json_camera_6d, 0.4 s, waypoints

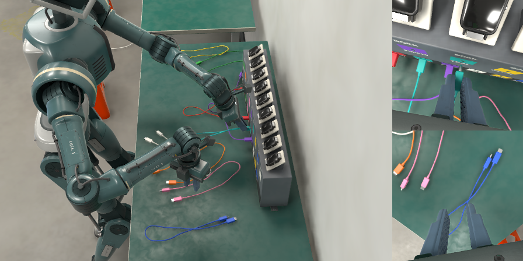R -13 161 1581, 6 65 76, 84 38 -39, 24. L 162 -17 1822, 49 59 64, 4 72 -69, 9. Base. Camera 1427, -2 -69 -72
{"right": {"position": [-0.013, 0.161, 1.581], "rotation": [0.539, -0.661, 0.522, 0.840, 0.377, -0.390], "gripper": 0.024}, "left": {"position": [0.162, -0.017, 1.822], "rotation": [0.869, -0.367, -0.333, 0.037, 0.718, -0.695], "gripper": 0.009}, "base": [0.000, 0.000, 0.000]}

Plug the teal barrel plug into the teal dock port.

{"right": {"position": [-0.013, 0.161, 1.581], "rotation": [0.539, -0.661, 0.522, 0.840, 0.377, -0.389], "gripper": 0.024}, "left": {"position": [0.179, -0.016, 1.822], "rotation": [0.864, -0.371, -0.341, 0.035, 0.719, -0.694], "gripper": 0.000}, "base": [0.000, 0.000, 0.000]}
